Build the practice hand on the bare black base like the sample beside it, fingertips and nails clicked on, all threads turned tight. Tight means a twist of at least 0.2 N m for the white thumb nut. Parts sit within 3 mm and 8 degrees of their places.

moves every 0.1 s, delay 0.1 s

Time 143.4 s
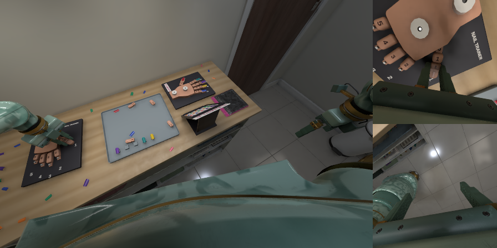C560 R620607299500600499598501519110e632560229 L368632303500600500537500593020e367554234

hold
L500504500
L500506500
L500508499
L500511499
L500513499
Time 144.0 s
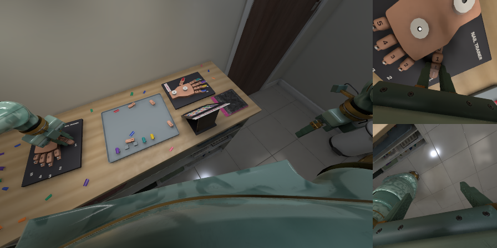C560 R620607299499600499598501519110e631560229 L368632303500600501537500593020e366554234

L500515499
hold
hold
L500510499
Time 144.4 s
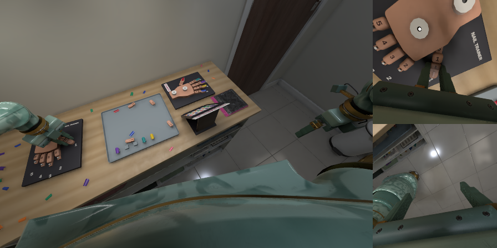C560 R620607299499600499598501519110e631561229 L367632304499600501537500593020e366555234

L500506499
L500503499
L500501499500500499508
hold
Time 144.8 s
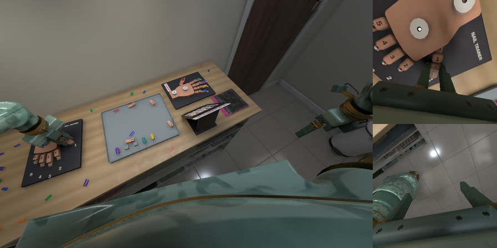C560 R620607299499600499598501519110e632560229 L368632303500600500537500593020e367554233

L500500499499500499510
L500500499499500500505
hold
L501500500
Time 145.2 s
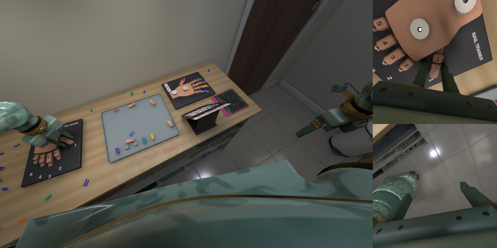C560 R620607299500600499598501519110e632560228 L368632303500600500537500593025e367554233

L500498500
R500500500 L500491500
L500483500500499500500
L502481501500497500500
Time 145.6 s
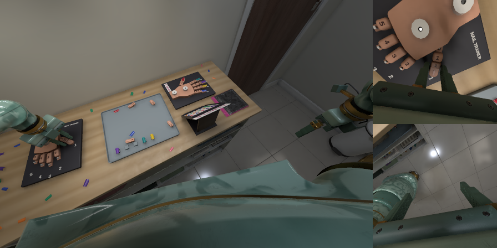C560 R620607299500600499598501519110e632560229 L368629303500600500536500593026e366553233

L504483503500493500503
L509487508500482500500
L514490513500470500500e502497512
L520495518500458500500e504499518
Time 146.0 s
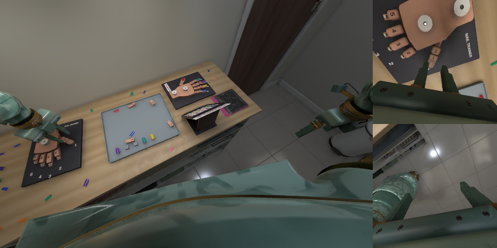C560 R620607299500600499598501519110e632560229 L372623306500600500512500599029e366551235

L524498522501450500500
L527500524501446500500
L527500524500444500500
L527500524500444500500
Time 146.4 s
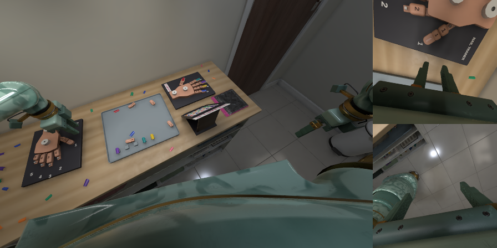C560 R620607299500600499598501519110e632560229 L381622314500600500448500585029e369552242

L527500524500444500500
L527500524501444500500
L527500524501444500500
L527500524501444500500
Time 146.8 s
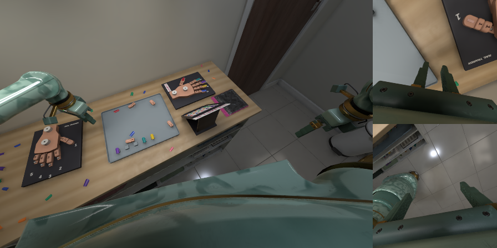C560 R620607299500600499598501519110e632560229 L393623325500600500402500520029e374554254

L527499524501444500500e515496526
L527499524501444500500
L527499524500444499500
L527500524500444499500
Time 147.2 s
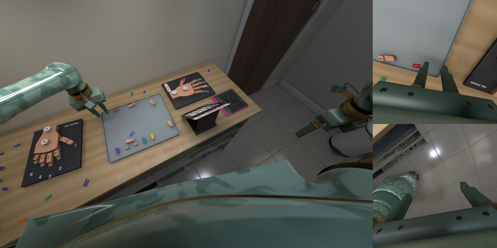C560 R620607299500600499598501519110e632560229 L405622335500600500419500442029e381553266

L527499524501444500500
L527499523501444500500
L527500524501444500500
L526503523500445500500
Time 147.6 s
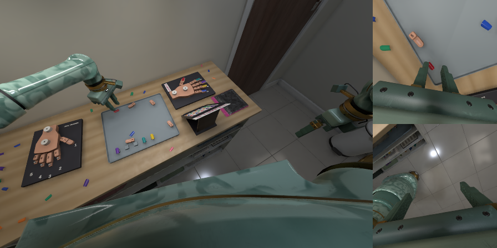C560 R620607299500600499598501519110e632560229 L418622346500600500498500400029e394552279

L525504523501448500500
L520508517501460500500e525496517
L515511510500473500500e522483517
L511511507500480500500e524471518
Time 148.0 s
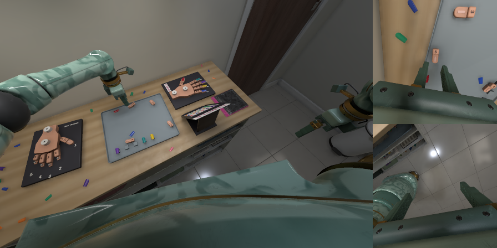C560 R620607299500600499598501519110e632560229 L426625353501600500552499414029e403552286

L507508507500483500500e526472517
L503504506501488500500e520481511
L500502503501493501500e511490506
L499500500500497500500
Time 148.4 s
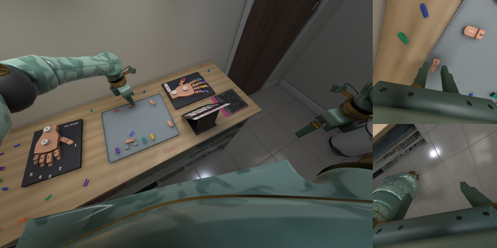C560 R620607299500600499598501519110e632560229 L429628356500600501570500428029e414541293

L500501499
hold
hold
hold
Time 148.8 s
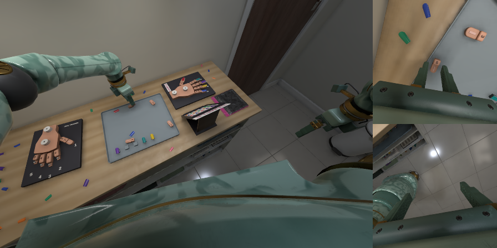C560 R620607299500600499598501519110e632560229 L429628356501600500570500429029e414541293

hold
L501502499500507500497
L502505499500512500500
L502505499500509501500
L501504500
